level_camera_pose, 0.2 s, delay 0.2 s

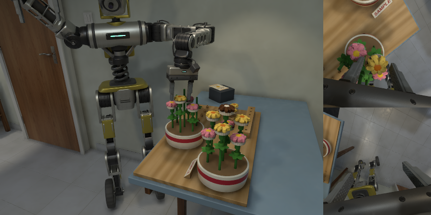R -433 20 885, 0 100 0, -98 0 -20, 110. L 59 327 850, -8 100 -3, -98 -9 -20, 58. Base. Camera 572, -2 40 92, 100 4 0
R392505471500600500402500480110 L515582463492600497402491480058 B500500500

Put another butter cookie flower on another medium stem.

L519569467495600498402495480058
